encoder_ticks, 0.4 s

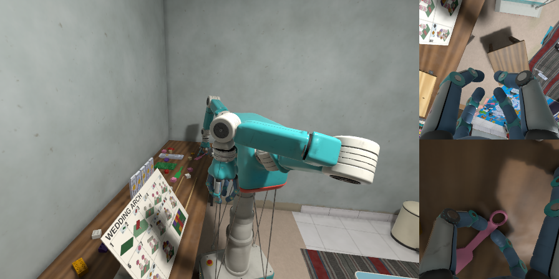R joints 61 109 -144 93 -13 16 -21, 76 -682 0, 3 1 -100, -57 82 -1, 12, tips 0 -12 111, 94 0 110, 0 13 111, -91 0 113. L joints 60 113 -36 128 -60 95 -89, 285 412 360, 0 0 -100, -62 -79 0, 23, tips 0 18 123, 18 0 123, 0 -18 123, -18 0 123. Torso joints 449. Base. Camera 452 873 710, -24 -91 -33, -97 25 3
2737,3283,411,3112,1902,2225,1808,12,0,-12,111,94,0,110,0,13,111,-91,0,113,2731,3329,1633,3500,1366,3134,1031,23,0,18,123,18,0,123,0,-18,123,-18,0,123,449,0,0,2048

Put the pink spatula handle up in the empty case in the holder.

2624,3373,611,3181,1525,2268,2134,0,0,-4,105,85,0,117,0,1,102,-81,0,119,2731,3328,1633,3500,1366,3134,1031,23,0,19,123,18,0,124,0,-18,123,-18,0,123,449,0,0,2048
